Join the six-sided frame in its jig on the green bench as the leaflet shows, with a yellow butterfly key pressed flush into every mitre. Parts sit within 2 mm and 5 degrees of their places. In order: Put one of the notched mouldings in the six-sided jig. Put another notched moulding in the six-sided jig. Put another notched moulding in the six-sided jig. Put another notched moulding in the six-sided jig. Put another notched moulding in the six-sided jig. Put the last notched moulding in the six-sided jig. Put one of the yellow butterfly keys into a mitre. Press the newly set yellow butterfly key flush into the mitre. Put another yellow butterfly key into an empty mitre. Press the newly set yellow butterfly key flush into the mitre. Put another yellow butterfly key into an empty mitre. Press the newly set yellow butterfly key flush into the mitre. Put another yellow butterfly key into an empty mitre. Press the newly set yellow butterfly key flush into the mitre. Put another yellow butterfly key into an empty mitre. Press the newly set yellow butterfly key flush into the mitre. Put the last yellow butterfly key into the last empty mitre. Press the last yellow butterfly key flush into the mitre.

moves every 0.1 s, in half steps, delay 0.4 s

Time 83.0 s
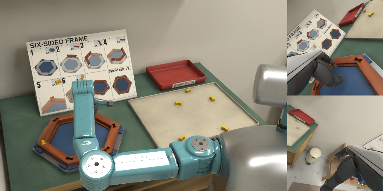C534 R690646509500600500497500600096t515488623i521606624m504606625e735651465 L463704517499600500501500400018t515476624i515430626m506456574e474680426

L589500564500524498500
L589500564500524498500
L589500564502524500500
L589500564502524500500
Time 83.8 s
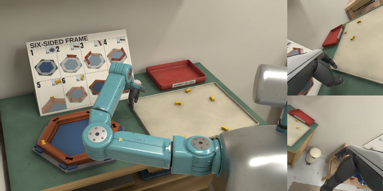C534 R690646509500600500497500600096t515488623i521606624m504606625e735651465 L501704544500600500467500406018t515476624i515430626m506456574e473678454

L589502564500524498500
L589500564500524500500
L589502564502524500500
L589504564502522500500
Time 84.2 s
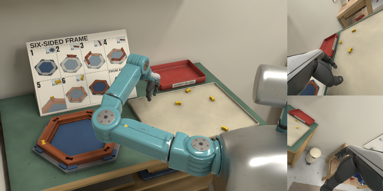C534 R690646509500600500497500600096t515488623i521606624m504606625e735651465 L519704558500600500451500413018t515476624i515430626m506456574e478677473

L585510561502522500500
L582518558502522500500e572498565
L573522552500520500500
L560522544500516500500
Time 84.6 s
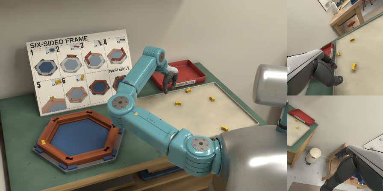C534 R690646509500600500497500600096t515488623i521606624m504606625e735651465 L538704572500600500437500423018t515476624i515430626m506456574e489676491

L544520532502512498500
L528514520
L514508511502504500500
hold
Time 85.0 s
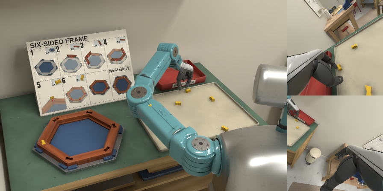C534 R690646509500600500497500600096t515488623i521606624m504606625e735651465 L556708584500600499425499434018t515476624i515430626m506456574e508676508

L502502500500500500500
hold
hold
hold
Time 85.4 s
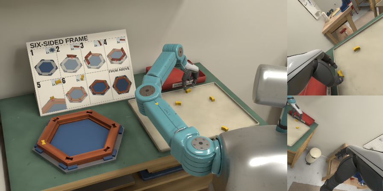C534 R690646509500600500497500600096t515488623i521606624m504606625e735651465 L560710587500600500422500437018t515476624i515430626m506456574e513677510

L500508500
L500514500500498500500
L500518500
L500516500t500498500i500505499
L500514500t500496500i500507499
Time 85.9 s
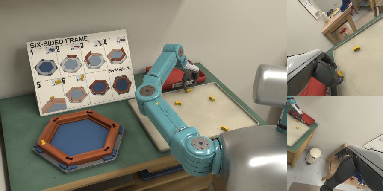C534 R690646509500600500497500600096t515488623i521606624m504606625e735651465 L560711587500600500422500437018t515476624i515430626m506456574e513677510

L500510502
Lt500496500i500504500
Lt500499500i500501500
Lt500497499i500503499
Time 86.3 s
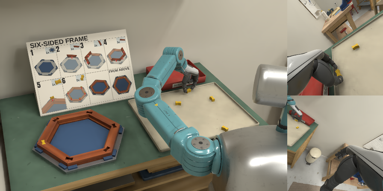C534 R690646509500600500497500600096t515488623i521606624m504606625e735651465 L560714587500600500423500436016t515475624i515432625m506456574e512679510

Lt501493498i501507498m500500497
Lt501489497i502510497
Lm500500497
Li502510497m500500497
L498494498i501510497m500500497
L497486495m500500497
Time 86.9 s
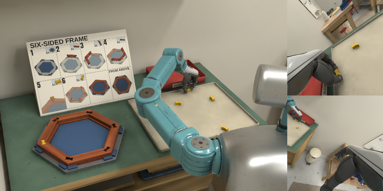C534 R690646509500600500497500600096t515488623i521606624m504606625e735651465 L560715588500600500423500436010t515471624i516437625m506456572e512680510

L489474485m500500497
L476462470498498500500
L459458452498496500500m500500497
L445462433498496500500e427484448
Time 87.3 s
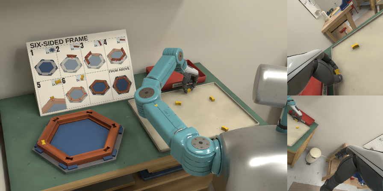C534 R690646509500600500497500600096t515488623i521606624m504606625e735651465 L560714587500600500423500436010t515471624i516437625m507456569e512680510

L433474420496496499500m500500497e420490434
L429488413496494499500e420500425
L429496411496494499500e425506419
L429500411496496499500e434508416
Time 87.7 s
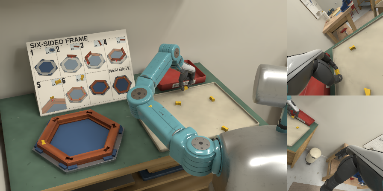C534 R690646509500600500497500600096t515488623i521606624m504606625e735651465 L554707580500600500424500435010t515471624i516437625m507456566e505677506

L429500413494496499500e443506414
L427502411494494499500e447506405
L427502411496494499500
L427500411496496499500
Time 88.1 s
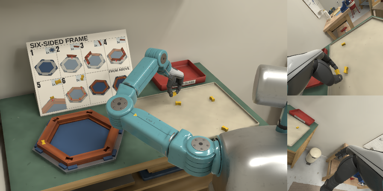C534 R690646509500600500497500600096t515488623i521606624m504606625e735651465 L539704561500600498427499432010t515471624i515437625m507456563e489677490

L427500413494496499500
L427500413494494499500
L427500413496494499500
L427500411496496499500
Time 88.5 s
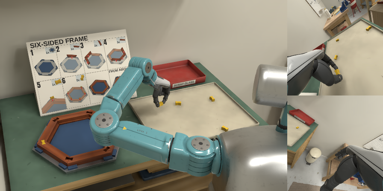C534 R690646509500600500497500600096t515488623i521606624m504606625e735651465 L522704540501600496430498429010t515471624i515437625m507456563e476678465

L429500411496496499500
L429500413496494499500
L427500413496494499500e512508415
L427500413496496499500
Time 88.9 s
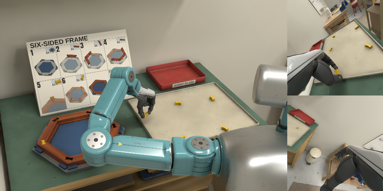C534 R690646509500600500497500600096t515488623i521606624m504606625e735651465 L507704521502600494433497426010t515471624i515437625m507456563e472679443

L430502415496496499500
L432502418496494499500
L440504428496496499500
L451508440496496499500
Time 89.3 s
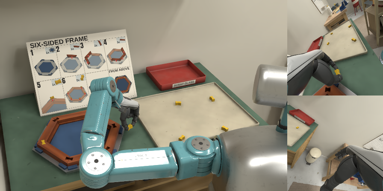C534 R690646509500600500497500600096t515488623i521606624m504606625e735651465 L494704505503600492435496424010t515471624i515437625m507456563e474679428

L464510458
L477508473
L487504485
hold
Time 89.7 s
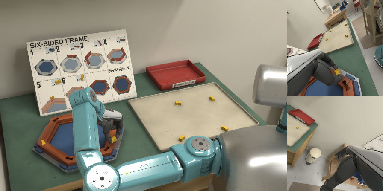C534 R690646509500600500497500600096t515488623i521606624m504606625e735651465 L480705488505599491438496422010t515471624i515437625m507456563e478681414

hold
hold
hold
L500500500
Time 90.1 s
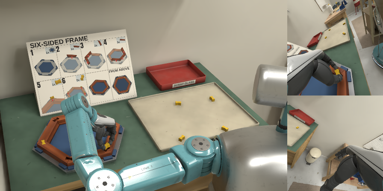C534 R690646509500600500497500600096t515488623i521606624m504606625e735651465 L476706483505599490439495421010t515471624i515437625m507456563e481681409

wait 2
L502504500498498500500
L502508498
L502508500500498502500
L502506502
L499504504
L499504504
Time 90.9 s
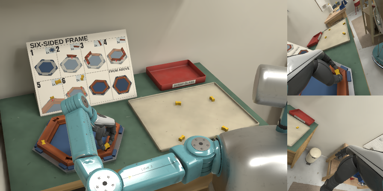C534 R690646509500600500497500600096t515488623i521606624m504606625e735651465 L476706483505599489439494421010t515471624i515437625m507456563e480681409

L500502502506500501500e504512493
L503502497513500505500
L503504495515500507500
L501504494513500507500
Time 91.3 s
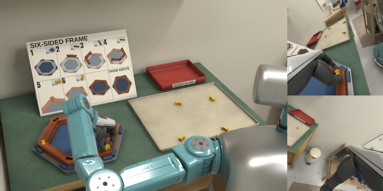C534 R690646509500600500497500600096t515488623i521606624m504606625e735651465 L476708483504599489440494420010t515471624i515437625m507456563e481681409

L500504498
hold
hold
L498498500497500497500
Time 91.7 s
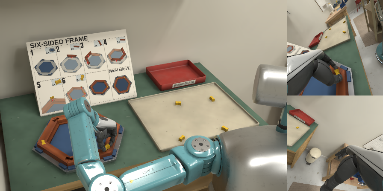C534 R690646509500600500497500600096t515488623i521606624m504606625e735651465 L477708483501600496440498420010t515471624i515437625m507456563e482684406

L498494502491498494500
L498490502482498488500
L497488503479498483500
L497492503481500486500
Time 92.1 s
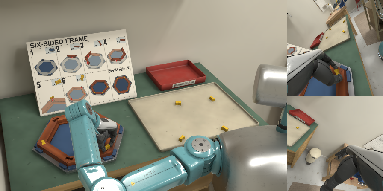C534 R690646509500600500497500600096t515488623i521606624m504606625e735651465 L477708483499600500440499420009t515471624i515437625m507456563e483684404

L498498502486500491500
hold
hold
hold
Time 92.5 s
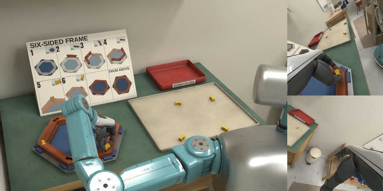C534 R690646509500600500497500600096t515488623i521606624m504606625e735651465 L476706483509599487441495420010t515471624i515437625m507456563e480681411

hold
hold
hold
hold
L502504500503500507500
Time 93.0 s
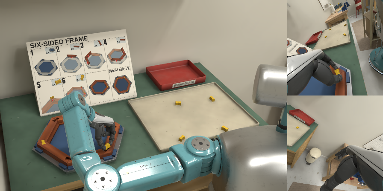C534 R690646509500600500497500600096t515488623i521606624m504606625e735651465 L476706483511598483440493420010t515471624i515437625m507456563e479680412

L502508500505502513500
L502508500
L500508502
L499506504
L499502506502500500500
L502502502507500504500
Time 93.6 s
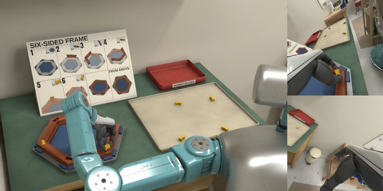C534 R690646509500600500497500600096t515488623i521606624m504606625e735651465 L476707483505599485440491420010t515471624i515437625m507456563e480681411

L502502498513500507500
L503504495515500507500
L503504497513500505500
L500502498
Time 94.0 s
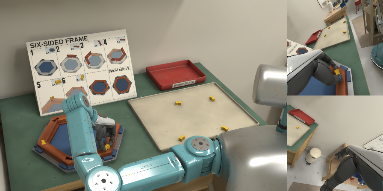C534 R690646509500600500497500600096t515488623i521606624m504606625e735651465 L476708484505599486440492420010t515471624i515437625m507456563e480681411

hold
hold
Lt500495499i500505499
Lt500499500i500501500
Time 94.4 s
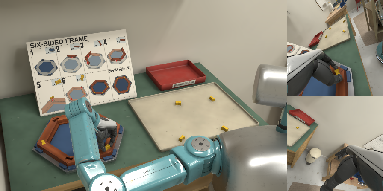C534 R690646509500600500497500600096t515488623i521606624m504606625e735651465 L477709483500600496440497420010t515471624i515437625m507456563e482683406

Lt500501500i500499500
L500502500t500501500i500498500
L500502500500500502500t500502500i500497500
Li500497500
Li500497500
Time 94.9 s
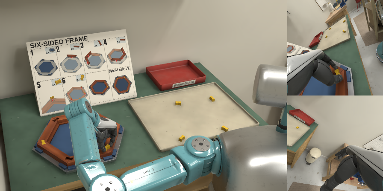C534 R690646509500600500497500600096t515488623i521606624m504606625e735651465 L477709483501600496440497420011t515472624i515437625m507456563e482683406

Li500497501
Li500497501
Li500496501
hold
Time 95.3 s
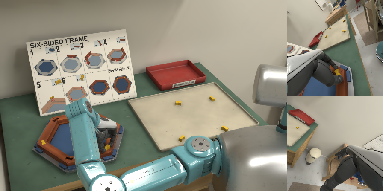C534 R690646509500600500497500600096t515488623i521606624m504606625e735651465 L477709483500600496440496420013t515474624i516436624m507456563e483683405

hold
L498498498
L495494495502500500500
L486492487504498499500i499498500m500500501
L480494479506498499500t500501500m500501505
L482502480m500501507
